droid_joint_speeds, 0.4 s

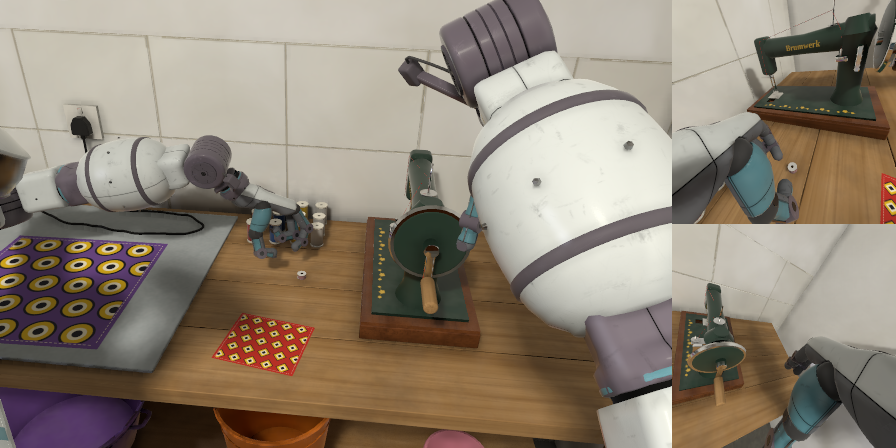R joints 126 48 -56 110 -111 103 -127, 737 -197 338, 0 0 -100, 100 0 0, 119, tips 21 -14 152, 30 130 154, 6 130 155. L joints 83 66 -43 117 69 -63 46, 721 269 59, -3 -34 -94, -100 9 1, 20, tips 24 -29 133, 25 -85 134, 8 -54 91. Torso joints 291. Camera 205 -483 632, 58 66 -48, 76 -64 4

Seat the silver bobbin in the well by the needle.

[0.00, 0.00, 0.00, 0.00, 0.00, 0.00, 0.00, 0.00, 0.000, 0.000, 0.000, 0.000, 0.000, 0.000, 0.000, 0.000, 0.000, 0.00, -0.02, -0.01, -0.01, -0.02, 0.00, 0.00, 0.82, 0.000, 0.000, 0.000, 0.003, -0.002, 0.001, -0.003, 0.000, 0.001, 0.000]
